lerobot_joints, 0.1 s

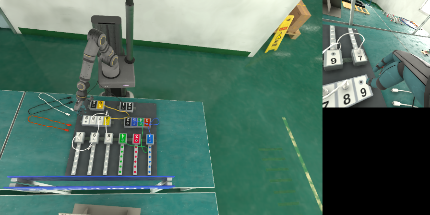R joints 38 11 6 131 82 1 -52, 429 -200 140, 24 24 -94, 57 -82 -6, 11, tips 13 23 104, 12 57 105, 6 37 62. Torso joints 584. Base. Camera 1035 86 1366, -44 20 -88, 14 98 15
{"j1.pos": 38.3, "j2.pos": 11.3, "j3.pos": 5.6, "j4.pos": 130.7, "j5.pos": 81.7, "j6.pos": 1.1, "j7.pos": -52.5, "grip.pos": 14, "thumb_x.pos": 12.9, "thumb_y.pos": 23.0, "thumb_z.pos": 104.5, "index_x.pos": 12.4, "index_y.pos": 56.7, "index_z.pos": 105.4, "middle_x.pos": 5.7, "middle_y.pos": 36.9, "middle_z.pos": 61.7, "t1.pos": 583.8, "forward.pos": 0.0, "left.pos": 0.0, "turn_left.pos": 0.0}

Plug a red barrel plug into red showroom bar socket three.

{"j1.pos": 49.3, "j2.pos": 20.6, "j3.pos": 3.9, "j4.pos": 118.6, "j5.pos": 72.5, "j6.pos": 21.0, "j7.pos": -53.7, "grip.pos": 14, "thumb_x.pos": 13.0, "thumb_y.pos": 22.8, "thumb_z.pos": 104.5, "index_x.pos": 12.3, "index_y.pos": 56.4, "index_z.pos": 105.4, "middle_x.pos": 5.6, "middle_y.pos": 37.0, "middle_z.pos": 61.9, "t1.pos": 583.2, "forward.pos": 0.1, "left.pos": 0.1, "turn_left.pos": 0.0}
